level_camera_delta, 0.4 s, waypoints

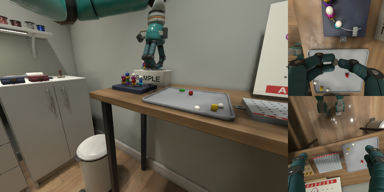R 169 -128 132, 0 100 0, -70 0 71, 126, tips 0 -75 146, 12 74 147, -12 74 147. L 44 17 424, 2 100 1, 61 -1 79, 5, tips 0 12 129, 12 -10 131, -12 -10 130. Base. Camera 917, 0 28 96, 100 0 0

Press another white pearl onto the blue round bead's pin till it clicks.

L413476544500496501497t500499499i500500499m500501500 B500500500
